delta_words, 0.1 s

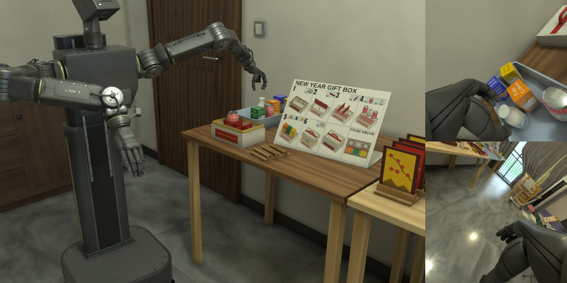R -234 461 1049, 0 100 0, 57 0 -82, 81, tips 13 -10 103, 18 89 104, 3 90 105, -11 90 102, -24 88 86. L 225 454 1994, -1 100 -1, -85 -2 -53, 42, tips 13 -12 104, 20 -67 105, 6 -67 105, -8 -34 56, -18 -33 51. Base. Camera 1386, -1 35 94, 100 2 0

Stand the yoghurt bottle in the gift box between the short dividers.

R right 0 tipaway 0 L right 21 down 20 away 30 tipaway 1 ccw 9 tipright 1 open 1t500500500i500499500m500501500r500500500l501499499 B500500500
